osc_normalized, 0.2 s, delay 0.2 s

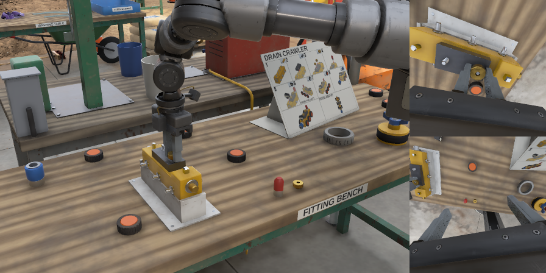R 508 51 1248, 0 0 -100, 0 -100 0, 110. L 566 362 961, 0 0 -100, -96 28 0, 26. Base. Camera -65 1060 1448, 55 -72 -42, -80 -60 -1

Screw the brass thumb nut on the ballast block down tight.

[0.000, 0.000, 0.000, 0.000, 0.000, 0.000, -1.00, 0.000, 0.000, 0.000, 0.000, 0.000, 0.000, 0.32, 0.000, 0.000, 0.000]
